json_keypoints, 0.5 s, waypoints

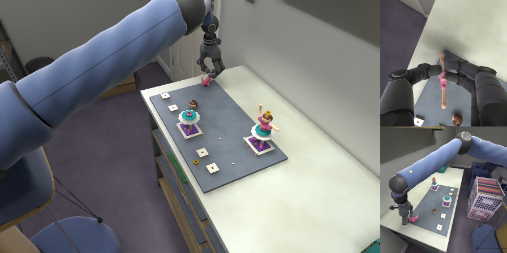R 978 122 66, 13 4 -99, 25 -97 -1, 3, tips 0 -14 159, 15 9 160, -15 13 161. Camera 252 -729 764, 42 59 -69, 82 -57 1
{"arm": {"points": [962.6, 116.5, 185.0, 974.7, 132.8, 66.2, 980.5, 110.4, 65.9], "thumb": [0.0, -14.4, 158.9], "index": [15.2, 9.3, 159.9], "middle": [-15.2, 13.1, 160.8]}}

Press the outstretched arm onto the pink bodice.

{"arm": {"points": [962.2, 117.1, 181.2, 974.5, 131.9, 62.3, 979.6, 112.6, 62.1], "thumb": [0.0, -10.3, 156.7], "index": [15.2, 8.1, 159.4], "middle": [-15.2, 4.8, 155.9]}}
